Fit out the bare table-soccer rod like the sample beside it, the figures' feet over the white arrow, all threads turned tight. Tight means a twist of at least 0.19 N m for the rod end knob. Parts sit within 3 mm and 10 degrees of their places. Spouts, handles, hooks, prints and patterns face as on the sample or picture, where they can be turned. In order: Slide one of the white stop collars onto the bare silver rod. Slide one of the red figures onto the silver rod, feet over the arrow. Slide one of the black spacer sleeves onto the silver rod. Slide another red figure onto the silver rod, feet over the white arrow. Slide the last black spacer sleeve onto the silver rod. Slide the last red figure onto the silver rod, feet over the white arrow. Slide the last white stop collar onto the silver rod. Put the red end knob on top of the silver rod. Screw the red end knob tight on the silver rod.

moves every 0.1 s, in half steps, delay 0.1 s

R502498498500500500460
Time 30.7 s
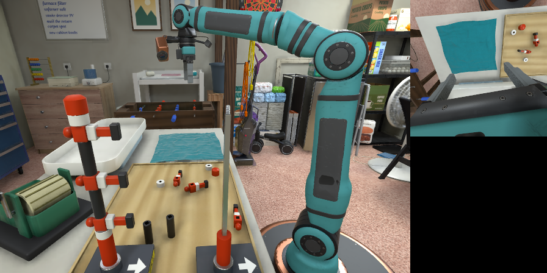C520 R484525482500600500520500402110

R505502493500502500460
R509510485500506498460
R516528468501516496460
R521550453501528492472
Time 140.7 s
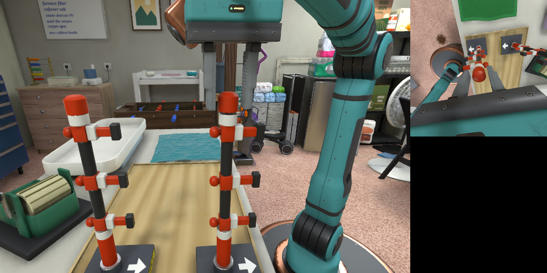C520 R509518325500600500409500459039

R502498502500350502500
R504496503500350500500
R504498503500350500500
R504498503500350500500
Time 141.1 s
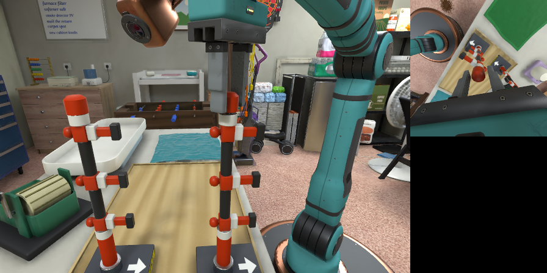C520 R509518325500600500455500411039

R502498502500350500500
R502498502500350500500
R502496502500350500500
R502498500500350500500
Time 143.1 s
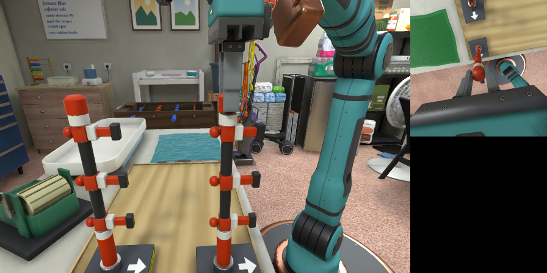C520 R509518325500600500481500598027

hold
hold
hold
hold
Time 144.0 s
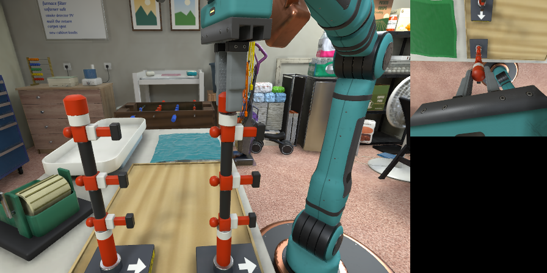C520 R509518325500600500478500597027

R502502500500630500500
R502502500500646500500
R502502500500654500500
R502502500500656500500
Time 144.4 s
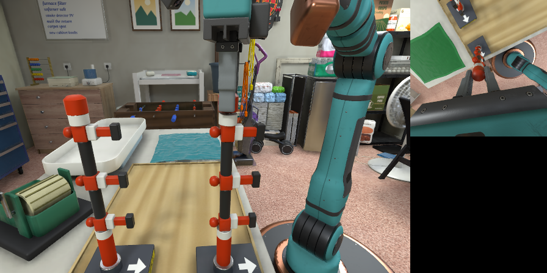C520 R509518325500600500549500587027

R502502500500658500500
R502502500500658500500
R502502500500660500500
R504502501498660500500
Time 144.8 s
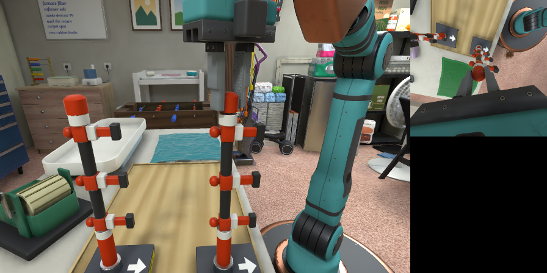C520 R509518325500600500594500534027

R504502501498660500500
R504502501498654500500
R504502501500628500500
R504502501500598500500
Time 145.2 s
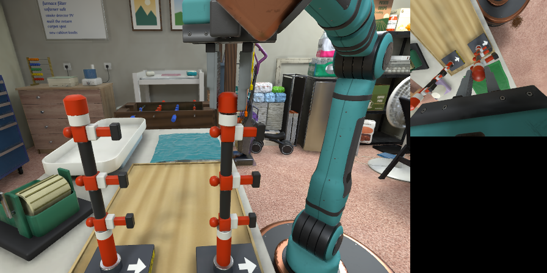C520 R508518325500600500589500455027

R504502501500574500500
R504502501498562500500
R504502501498556500500
R504502501498560500500
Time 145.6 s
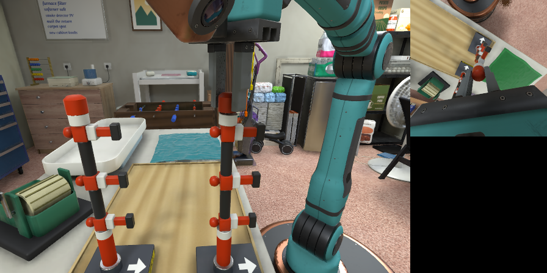C520 R508518325500600500564500423027

R504502501498584500500
R504504501498614500500
R504504501498638500500
R504504501498652500500
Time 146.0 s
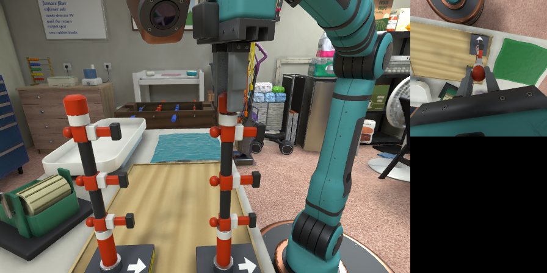C520 R508518325500600500525500403027

R504504501498656500500
R504504501498654500500
R504504499500628500500
R504504499500598500500
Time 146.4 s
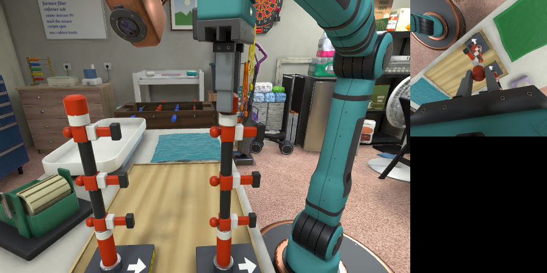C520 R508518325500600500449500414027

R504504499500574502500
R504504499500560502500
R504504501500556502500
R502504500500560502500
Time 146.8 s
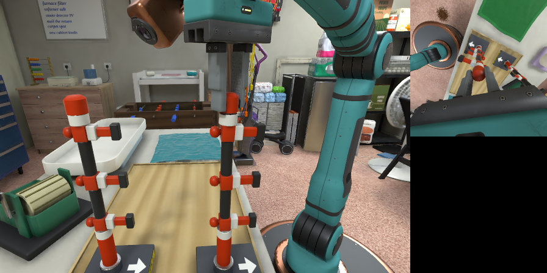C520 R509518325500600500419500441027

R502504500500584500500
R502504498500612500500
R504504499500634502500
R502504498500638502500
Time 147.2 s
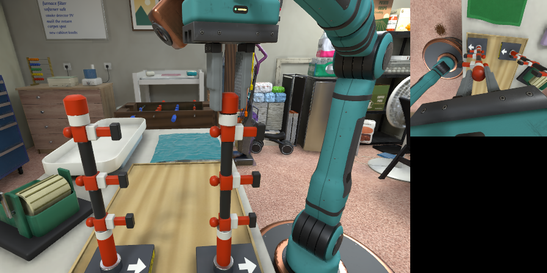C520 R509518325500600500400500490027

R502504498500618502500
R502504500500590502500
R502504500500556502500
hold
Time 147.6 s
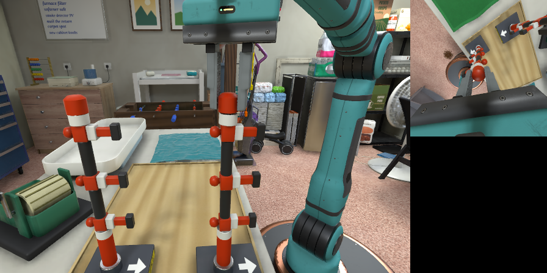C520 R509518325500600500408500539027

hold
hold
hold
hold
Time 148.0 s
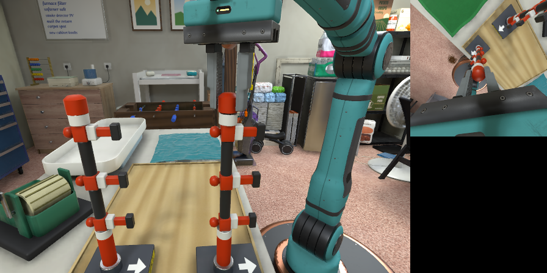C520 R509518325500600500412500547027

R502500498500478502512
R502498498500452502500
R502498500500414502500
R504494503500384500500
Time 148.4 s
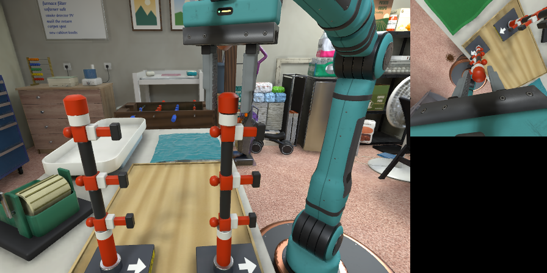C520 R509518325500600500403500523039

R504496503500364500500
R502496502500354500500
R502498502500352502500
R502498502500350502500
